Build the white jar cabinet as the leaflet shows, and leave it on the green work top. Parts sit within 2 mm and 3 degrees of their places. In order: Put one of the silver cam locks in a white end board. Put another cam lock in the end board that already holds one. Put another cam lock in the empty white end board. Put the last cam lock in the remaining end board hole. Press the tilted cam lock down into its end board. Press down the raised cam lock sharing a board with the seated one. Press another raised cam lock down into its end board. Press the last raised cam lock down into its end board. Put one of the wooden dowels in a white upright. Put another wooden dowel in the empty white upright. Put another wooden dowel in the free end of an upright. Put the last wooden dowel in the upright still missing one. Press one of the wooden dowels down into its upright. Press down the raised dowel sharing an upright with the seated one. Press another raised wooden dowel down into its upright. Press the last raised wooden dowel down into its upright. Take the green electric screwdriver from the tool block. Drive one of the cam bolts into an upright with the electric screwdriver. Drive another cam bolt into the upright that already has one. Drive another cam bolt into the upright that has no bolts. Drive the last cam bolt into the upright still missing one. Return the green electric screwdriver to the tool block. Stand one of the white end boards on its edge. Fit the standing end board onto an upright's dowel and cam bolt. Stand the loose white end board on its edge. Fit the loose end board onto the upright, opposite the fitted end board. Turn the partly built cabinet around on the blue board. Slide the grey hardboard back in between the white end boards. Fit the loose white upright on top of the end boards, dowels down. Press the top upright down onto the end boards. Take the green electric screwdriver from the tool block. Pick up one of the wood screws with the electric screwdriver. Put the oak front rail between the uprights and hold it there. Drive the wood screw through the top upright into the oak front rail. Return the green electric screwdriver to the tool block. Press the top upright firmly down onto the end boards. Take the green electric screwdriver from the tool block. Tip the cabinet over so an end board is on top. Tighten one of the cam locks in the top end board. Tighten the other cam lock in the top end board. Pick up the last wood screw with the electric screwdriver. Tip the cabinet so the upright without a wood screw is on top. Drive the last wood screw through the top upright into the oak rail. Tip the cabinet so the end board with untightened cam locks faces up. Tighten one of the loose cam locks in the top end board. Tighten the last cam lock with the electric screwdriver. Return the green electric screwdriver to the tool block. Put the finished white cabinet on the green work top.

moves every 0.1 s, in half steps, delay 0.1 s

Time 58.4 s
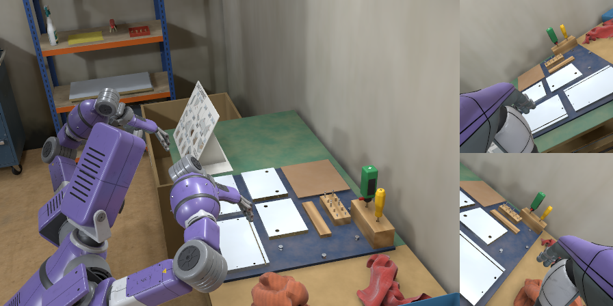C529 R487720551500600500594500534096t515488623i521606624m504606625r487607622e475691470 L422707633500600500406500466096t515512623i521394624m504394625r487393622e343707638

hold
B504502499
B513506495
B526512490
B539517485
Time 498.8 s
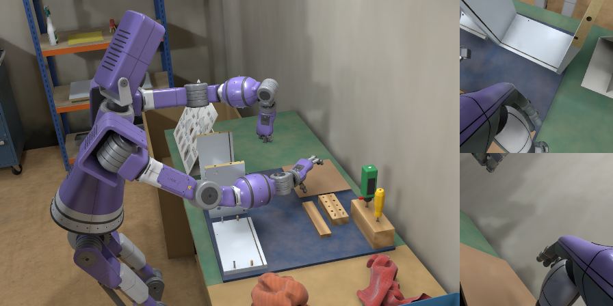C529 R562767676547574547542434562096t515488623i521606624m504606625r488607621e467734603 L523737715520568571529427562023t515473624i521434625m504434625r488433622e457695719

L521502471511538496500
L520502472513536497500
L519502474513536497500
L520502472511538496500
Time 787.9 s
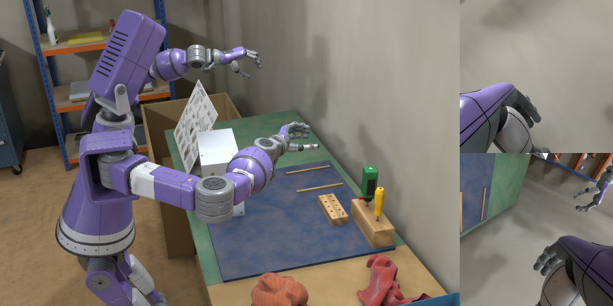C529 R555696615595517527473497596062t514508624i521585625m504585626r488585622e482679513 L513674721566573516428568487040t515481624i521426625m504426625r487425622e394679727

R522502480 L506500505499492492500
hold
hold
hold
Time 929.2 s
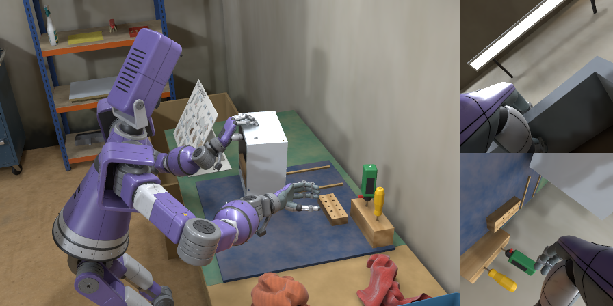C529 R554735588599509489511506599064t515507625i521586625m504586625r488587621e471704507 L512710676596501527499600501009t514471625i521448625m503446624r488445621e405758702

L533490567501474498500e530496499
L533492569501474498500t508447468m503515491e531494500
L533492569500474497500e534496497
L531494565498474499500e536500491
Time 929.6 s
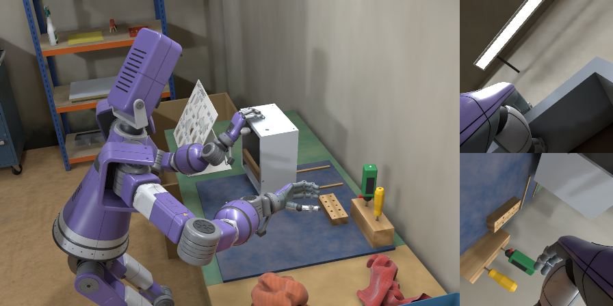C529 R555735588599509489511506599064t515507625i521586625m504586625r488587621e471704507 L518709690590500544499600501009t514472625i520448624m502447624r487446621e410758701

L531490565498474499500i499524486m502513492e539498491
L531490565500474497500e539494494
L530490570500474497500
L529492568501474498500
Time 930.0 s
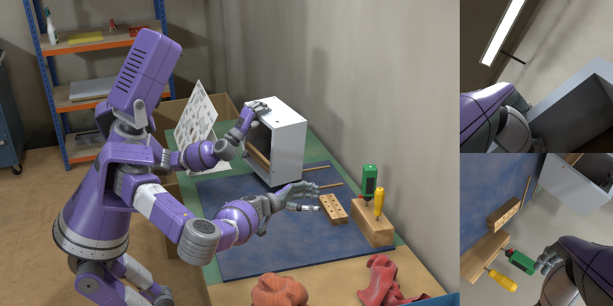C529 R554735588599509489511506599064t515507625i521586625m504586625r488587621e471704507 L525709705580501560499600500009t513472625i520448624m503447624r487445621e418757700

L527492567501474498500
L526492569501474498500
L526490569498474499500
L525492570498474499500
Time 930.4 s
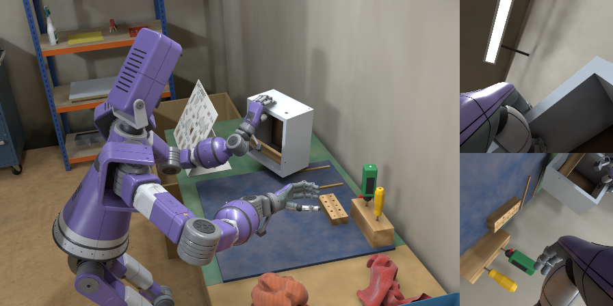C529 R555735588599509489511506599064t515507625i521586625m504586625r488587621e471704507 L531709721567501574499600500009t513472625i520448624m503447624r487445621e427755699

L523490572501474498500
L522492568501474498500
L522490570501474498500
L521492572501474498500
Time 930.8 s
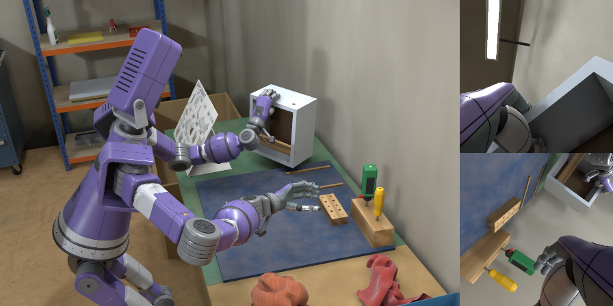C529 R555735588599509489511506599064t515507625i521586625m504586625r488587621e471704507 L536709737552501586499600499009t513472625i520448624m503447624r487446621e436750698

L521492572501474498500
L522492570501474498500
L522496568501476498500
L516508550501482498500
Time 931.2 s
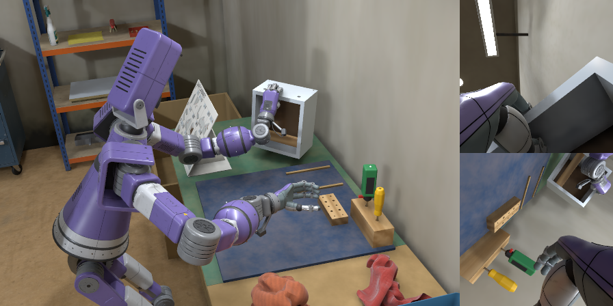C529 R555735588599509489511506599064t515507625i521586625m504586625r488587621e471704507 L540710753535501594498600499009t513472625i520448624m503447624r487446621e448742697

L507520529501488498500
L502528510
L500528500
L498516496
